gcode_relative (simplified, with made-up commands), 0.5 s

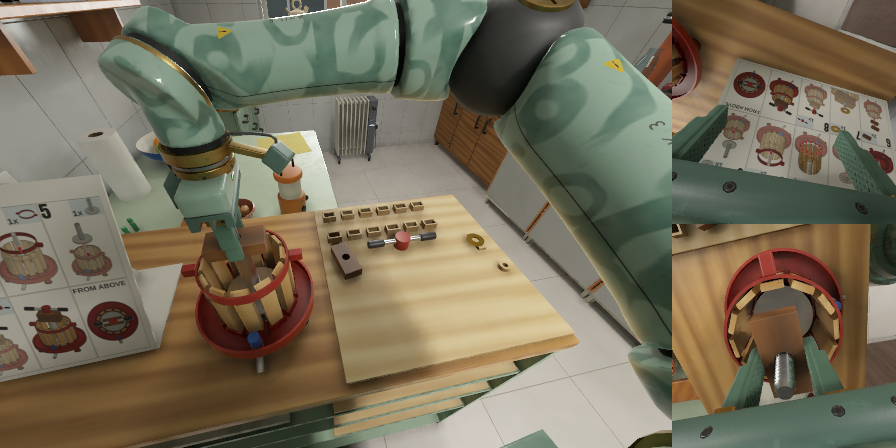R 444 53 1056, 0 0 -100, -100 4 0, 39. L 383 356 1142, 17 0 -99, 0 100 0, 110. Base. Head -16 43. Camera 171 -22 1318, 70 -20 -69, -27 -96 0

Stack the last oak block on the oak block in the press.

T1 G91 G1 X0.8 Y0.4 Z0.1 A-0.1 B0.1 C0.0 S54.5
